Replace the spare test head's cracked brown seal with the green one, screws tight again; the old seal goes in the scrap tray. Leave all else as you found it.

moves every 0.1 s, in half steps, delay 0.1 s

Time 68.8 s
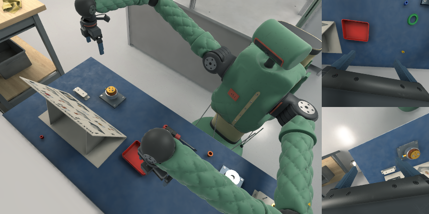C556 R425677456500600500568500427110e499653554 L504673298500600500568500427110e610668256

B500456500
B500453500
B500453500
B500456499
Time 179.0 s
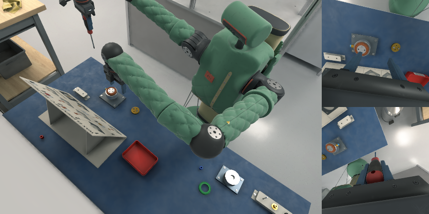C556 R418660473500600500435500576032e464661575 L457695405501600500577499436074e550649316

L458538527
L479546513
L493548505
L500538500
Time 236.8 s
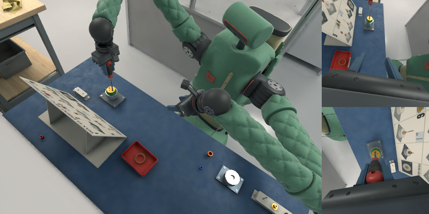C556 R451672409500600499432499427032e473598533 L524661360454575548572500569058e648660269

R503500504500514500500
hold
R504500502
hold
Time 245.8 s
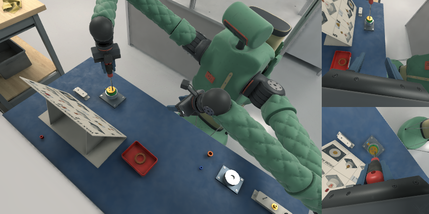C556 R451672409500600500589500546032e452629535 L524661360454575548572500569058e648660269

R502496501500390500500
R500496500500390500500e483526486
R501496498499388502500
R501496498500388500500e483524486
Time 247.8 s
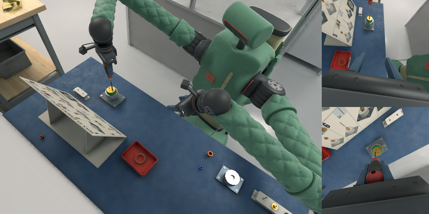C556 R450673409500600500450500587032e449635534 L524661360454575548572500569058e648660269

R504502500500584500500
R504502500500584500500
R504502500500584500500e505486491
R504502500500582500500
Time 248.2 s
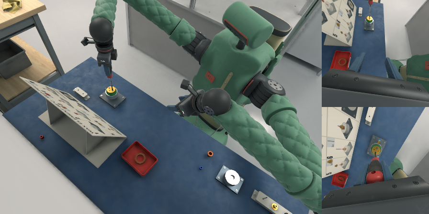C556 R451673409499600500510500600032e451631535 L524661361454575548573500569058e648660269

R504502500501574498500
R504502500500564500500
R504502500500560500500e502490492
R504502500498560499500
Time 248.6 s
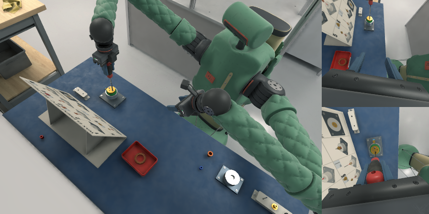C556 R451673409499600500559500581032e453627535 L524661360454575548572500569058e648660269

R503502499498558499500
R503502499498558499500
R503502499500558500500e501490489
R503502499500560500500
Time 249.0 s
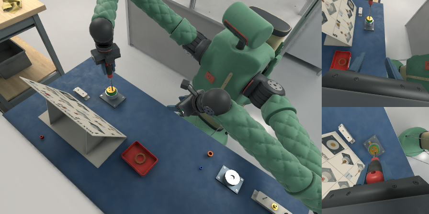C556 R451673409500600500587500550032e455624535 L524661361454575548572500569058e648661269

R503502499498560499500
R504502500498558499500
R504502500498544499500
R503502499500530500500
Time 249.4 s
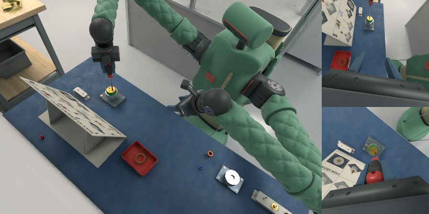C556 R451673409500600500599500511032e457621535 L524661360454575548572500569058e648661269

R502502501500524500500
R502502501500522500500
R502502501500522500500e494500490
R502496501500498500500
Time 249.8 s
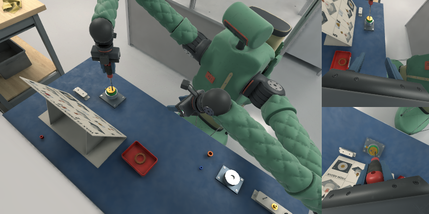C556 R451673409500600500600500496032e458619535 L524661360454575548572500569058e648661269

hold
hold
hold
hold
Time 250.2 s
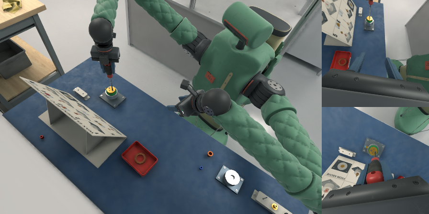C556 R451673409500600500600500498032e457620535 L524661360454575548572500569058e648660269

R504500502499516502500
R502502501500530500500
R503502499502522501500
R503502499
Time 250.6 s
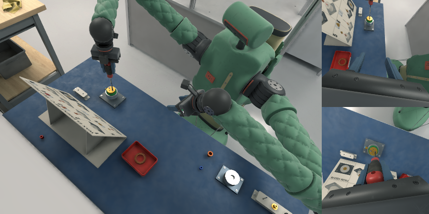C556 R451673409500600500599500487032e458619536 L524661361454575548572500569058e648660269

hold
hold
R502500501500492500500
R502496501500482500500
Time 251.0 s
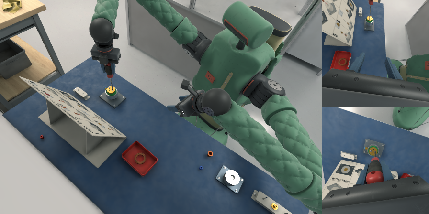C556 R451673409500600500599500486032e458619535 L524661360454575548572500569058e648660269

R502490501500486500500
R504480502500486500500
R503476504499454502500
R501478503499416502500
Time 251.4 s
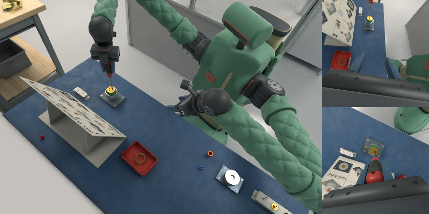C556 R451670409500600500600500500032e458619535 L524661360454575548572500569058e648660269

R498488504502398501500e480528487
R496494503502392501500e477532487
R496498503500394500500
R499496502500394500500
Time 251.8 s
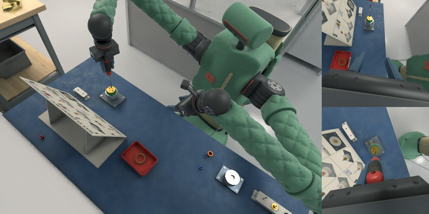C556 R450669410499600500572500569032e455624536 L524661360454575548572500569058e648661269

R501496503500394500500e480528487
R499496502502392501500
R497498501502394501500e481526485
R498496499500392500500
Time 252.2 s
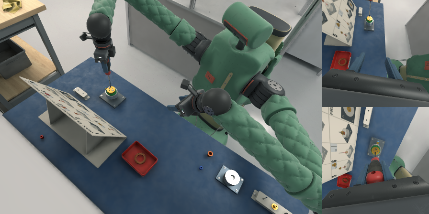C556 R449669410499600500501500600032e452630535 L524661361454575548572500569058e648660269

R500498500500392500500
R500496500500392500500e483524486
R500496500500392500500
R500498500500398500500
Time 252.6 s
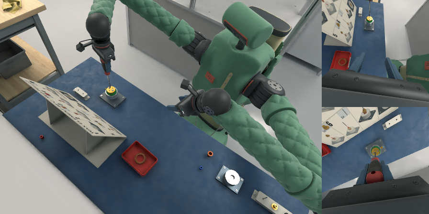C556 R448669410499600500429500571032e449635535 L524661361454575548572500569058e648660269

R502496501500438500500
R502496501500476500500
hold
hold
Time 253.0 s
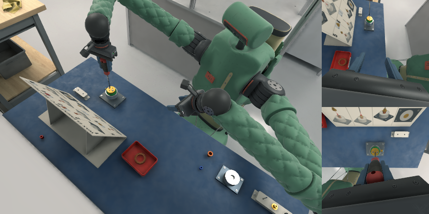C556 R448669410500600500408500539032e448637534 L524661361454575548572500569058e648660269

hold
hold
R504496500
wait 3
R500498504500496500500
R498500508500494500500e494512494
R495500509500494500500e493514496
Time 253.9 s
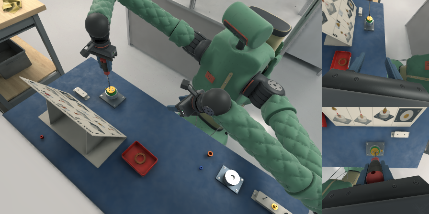C556 R447669411500600500407500538032e448637535 L524661360454575548572500569058e648660269

R495500509502496501500
R498500508502494501500
hold
R502500501500498500500
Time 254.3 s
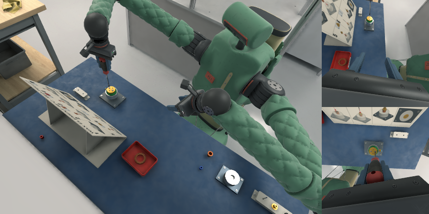C556 R446670412500600500406500534032e448639536 L524661361454575548572500569058e648660269

R503504499
R502506501
R504504502
R504502500
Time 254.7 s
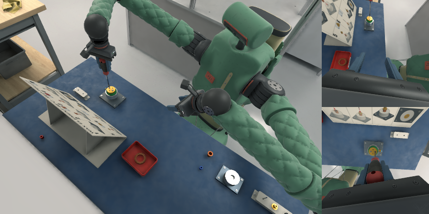C556 R446671412500600500406500534032e448640536 L524661360454575548572500569058e648660269

R504502500500506500500
R503502499500536500500
R502502501500572500500e501492494
R502502501500588500500
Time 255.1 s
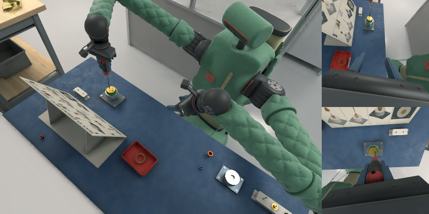C556 R446672412500600500414500550032e448639537 L524661361454575548573500569058e648660269

R503502499500592500500
R504500500500592500500e502488492
R504500500499592502500
R504500500500592500500
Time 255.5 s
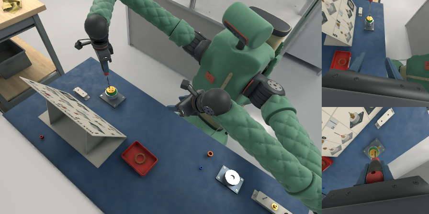C556 R446672412500600500463500593032e449636537 L524661360454575548572500569058e648661269

R504500500500592500500e505482491
R504500500500592500500
R503500499500594500500
R503500499500596500500e506480489
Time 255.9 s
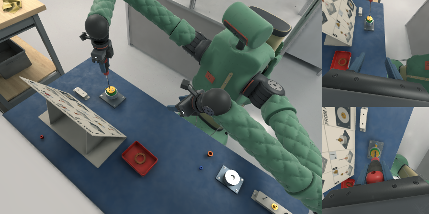C556 R446672412500600500531500595032e451633538 L524661361454575548573500569058e648661269

R503500499500598500500
R503500499500600500500e507480492
R504500500500600500500
R504500500500598500500
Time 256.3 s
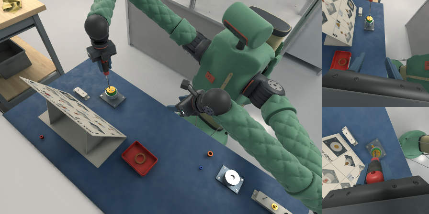C556 R446672412500600500586500551032e454628538 L524661360454575548572500569058e648661269

R503500499500600500500e509476491
R502500501500598500500
R502500501500602500500
R504500502500602500500e513472489
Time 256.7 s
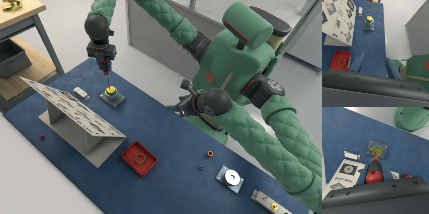C556 R446672412500600500598500479032e457623538 L524661360454575548572500569058e648661269

R504500500500600500500
R503500499500600500500
R503500499500600500500e516466484
R504500500500600500500
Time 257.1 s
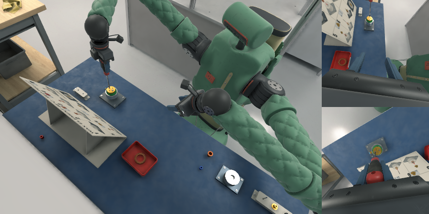C556 R446672412500600500558500418032e461616538 L524661361454575548573500569058e648661269

R504500502500600500500
R504500502500600500500e521462482
R504500502500600500500
R502500501500600500500
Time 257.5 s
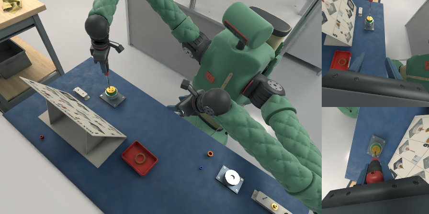C556 R446672412499600500487500401032e466609537 L524661360454575548572500569058e648661269

R503500499500596500500
R503500499500580500500e521464475
R504500502502562501500
R504500502500534500500
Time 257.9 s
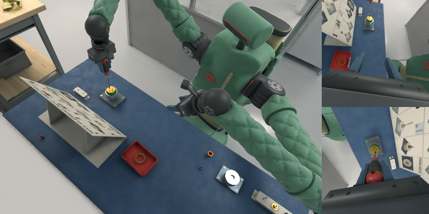C556 R446672412499600500430499428032e473600535 L524661360454575548572500569058e648661269

hold
hold
hold
R502494501
R503488499501492498500
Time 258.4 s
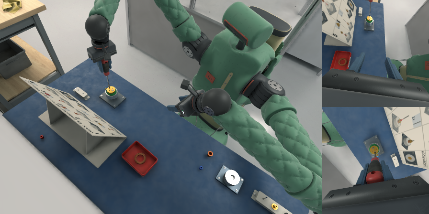C556 R446672412499600500423499436032e475598535 L524661360454575548572500569058e648661269

R503488499502454501500
R504492502500412500500
R504498502500394500500
R502498501500390500500e455552498
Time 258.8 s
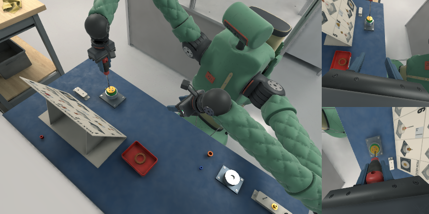C556 R447671412500600500449500414032e472602536 L524661360454575548572500569058e648660269

R502498501500390500500
R502496501500392500500
R504496500502392501500e466540491
R506496501502390501500
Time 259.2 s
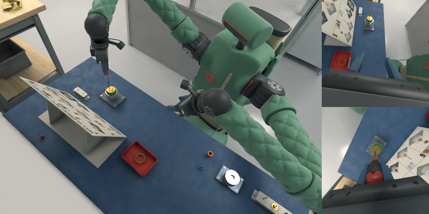C556 R446671412500600500528500404032e464612538 L524661360454575548572500569058e648661269

R504498502501392498500
R502496501501388498500
R502496501500390500500e473534487
R503498499500390500500
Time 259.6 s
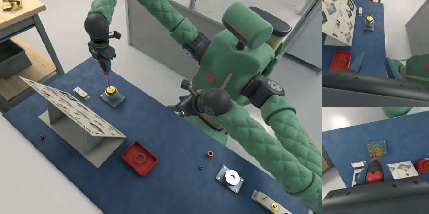C556 R446671412500600500589500454032e459620538 L524661361454575548572500569058e648661269

R502498501500388500500
R504496500500392500500e479528488
R504496500500392500500
R502498501502388501500
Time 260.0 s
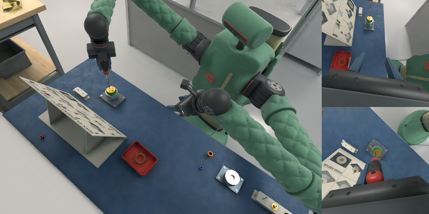C556 R446671412500600500594500533032e455626538 L524661361454575548572500569058e648661269

R503496499499390502500e481524485
R503496499500388500500
R502496501500392500500
R503496499500388500500e484524487
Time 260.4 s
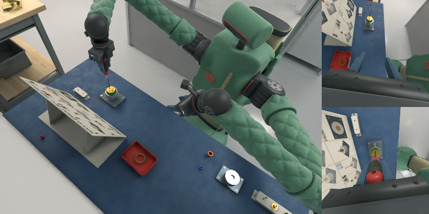C556 R446671412500600500541500591032e452632538 L524661361454575548572500569058e648660269

R504496500500390500500
R503498499500390500500
R503496499500392500500e485518485
R504496500500400500500
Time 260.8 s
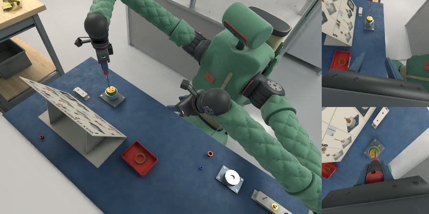C556 R446671412500600500460500591032e450636537 L524661360454575548572500569058e648661269

R504498500500434500500
R503496499500476500500
hold
hold
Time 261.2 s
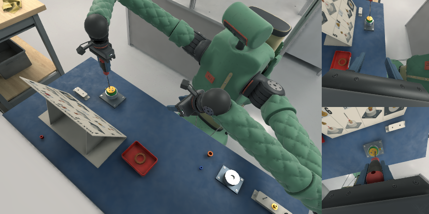C556 R446671412500600500422500562032e448638537 L524661361454575548572500569058e648660269

R504500502
R504504502e499494493
R503506499e501490494
R503504499500506500500e504486493
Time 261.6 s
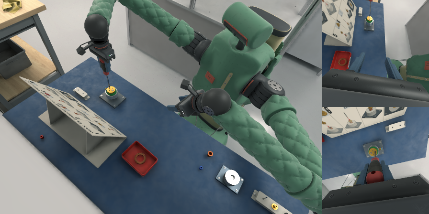C556 R446672412500600500422500562032e449638537 L524661361454575548572500569058e648660269

R504504500500532500500
R504504500500564500500
R503504499500590500500
R502502501500602500500e505482491
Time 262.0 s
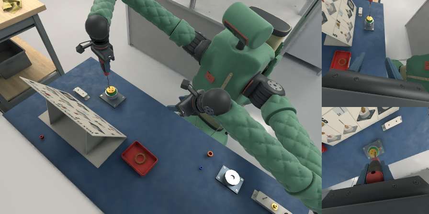C556 R446672412499600500438500579032e451634538 L524661361454575548572500569058e648661269

R502502501500608500500
R502502501498610499500
R504502500500610500500e507478492
R504502500500608500500
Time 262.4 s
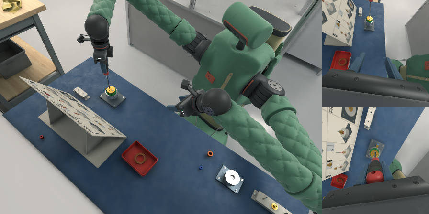C556 R446672412500600500512500599032e453630538 L524661360454575548573500569058e648661269

R503502499500610500500
R503502499500610500500e510476490
R503502499500608500500
R503502499498610499500
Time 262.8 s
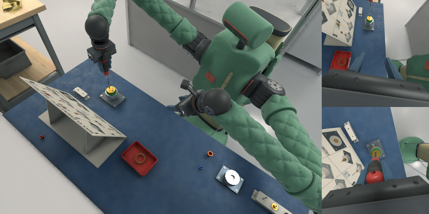C556 R446672412499600500579500561032e456624538 L524661360454575548572500569058e648661269

R504502502498610499500e514470492
R504502502499610502500
R502502501500608500500
R503502499500608500500e516466484
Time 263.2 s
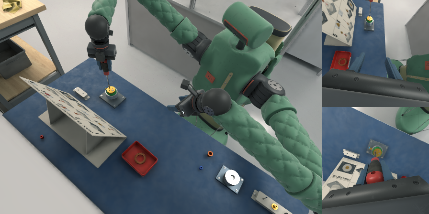C556 R446672412499600500599501485032e460618539 L524661360454575548572500569058e648660269

R503502499500606500500e506482485
R502502501500602500500
R502502501498602499500e516470484
R504502502500608500500
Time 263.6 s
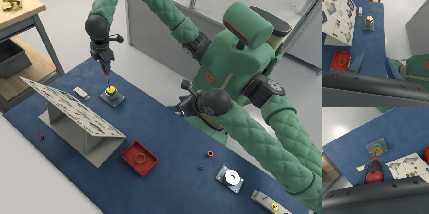C556 R446672412500600500561500421032e464612538 L524661360454575548572500569058e648661269

R504502502500608500500
R504502502500610500500e530454475
R504502502500608500500
R502502501501608498500
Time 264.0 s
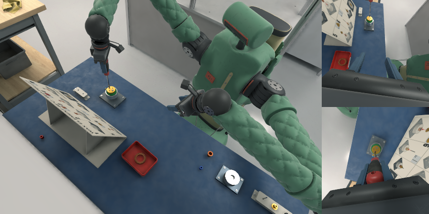C556 R446672412499600499487499401032e471603537 L524661360454575548572500569058e648661269

R502502501501592498500e512474475
R502502501502570501500e483510489
R502502501500542500500e477520492
hold
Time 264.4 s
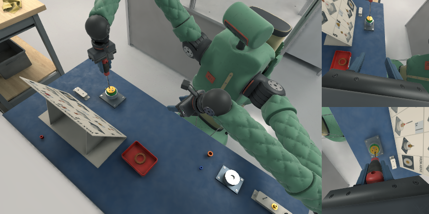C556 R447672412499600500428499430032e474598535 L524661360454575548572500569058e648661269

hold
R504500502
hold
R502496501
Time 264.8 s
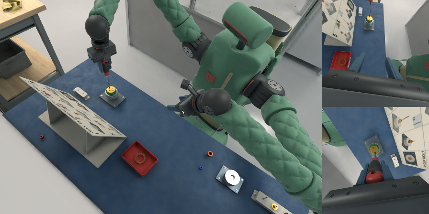C556 R446672412499600500424499435032e474599535 L524661361454575548573500569058e648661269

R502490501501498498500
R502488501501464498500
R503492499500420500500
R503496499500396500500e455550498
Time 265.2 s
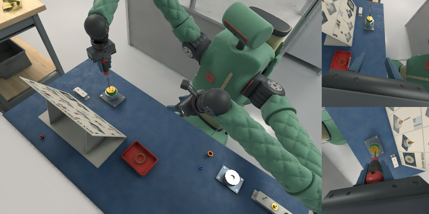C556 R446671412500600500431500428032e473600535 L524661360454575548572500569058e648661269

R504496502500390500500
R504498502500388500500
R504498500500392500500e463542493
R504496500500390500500
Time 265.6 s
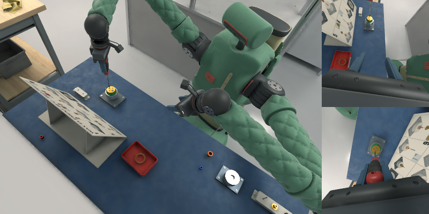C556 R446671412500600500503500400032e465610538 L524661360454575548572500569058e648661269

R504496502502388501500
R504496502502388501500e472536489
R504498500500392500500
R503498499500390500500
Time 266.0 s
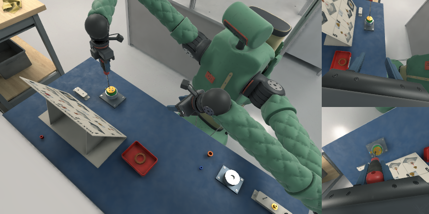C556 R447671412499600500575501434032e459619538 L524661361454575548572500569058e648660269

R502496501500390500500e476530489
R504496502500390500500
R504498502500388500500
R504496502502388501500e480528487
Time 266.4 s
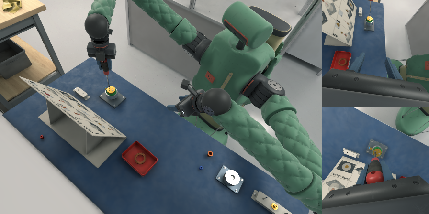C556 R447671412500600500600500509032e455625539 L524661361454575548572500569058e648660269

R502496501502390501500
R503496499500392500500
R503496499500390500500e483524486
R502498501500392500500
